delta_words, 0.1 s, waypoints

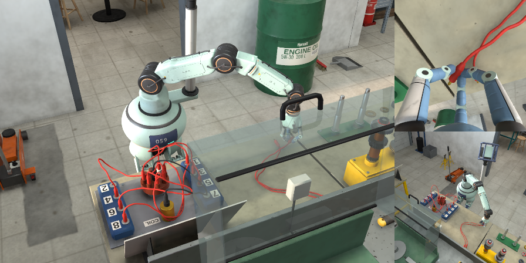R 406 1214 1521, 0 100 -2, -85 1 52, 8, tips 0 -18 145, 5 7 142, -6 7 141. Base. Camera 1280, -2 60 80, 100 3 0

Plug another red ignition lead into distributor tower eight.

R left 9 up 40 near 25 tipnear 1 cw 25 tipleft 1 open 1t500524487i479483481m519486485 B500500500
